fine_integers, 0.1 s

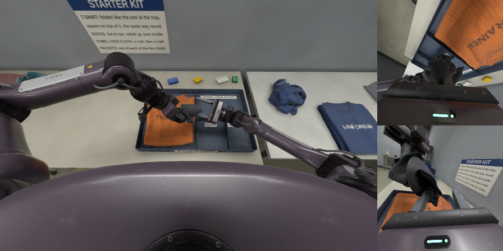R 484 -39 205, 32 94 8, 88 -33 34, 62. L 405 33 241, 5 -50 -86, 85 47 -22, 10. Base. Head 0 63. Camera 119 -1 714, 45 0 -89, 0 -100 0
48382,-3935,20543,-12496,-12741,-17429,6165,40499,3315,24112,13435,24306,-6147,989,0,0,0,-10,10998

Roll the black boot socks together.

48253,-3102,20487,-12496,-12747,-17431,2262,40498,3326,24118,13426,24317,-6145,782,-2,11,1,7,10994
